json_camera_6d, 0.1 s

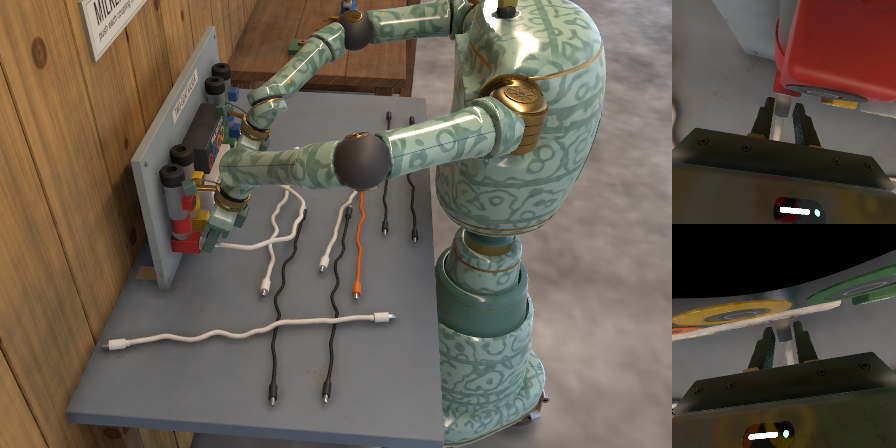R -243 -128 1571, -43 68 59, 7 -63 77, 27. L -264 36 1372, -42 67 61, 9 -64 77, 27. Base. Camera 983, 1 -77 -64
{"right": {"position": [-0.243, -0.128, 1.571], "rotation": [-0.898, -0.375, -0.230, 0.065, -0.631, 0.773], "gripper": 0.027}, "left": {"position": [-0.264, 0.036, 1.372], "rotation": [-0.903, -0.374, -0.210, 0.086, -0.637, 0.766], "gripper": 0.027}, "base": [0.000, 0.000, 0.000]}

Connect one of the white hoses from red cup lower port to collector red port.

{"right": {"position": [-0.241, -0.129, 1.570], "rotation": [-0.898, -0.373, -0.231, 0.064, -0.632, 0.773], "gripper": 0.032}, "left": {"position": [-0.261, 0.035, 1.370], "rotation": [-0.899, -0.379, -0.220, 0.084, -0.641, 0.763], "gripper": 0.032}, "base": [0.000, 0.000, 0.000]}
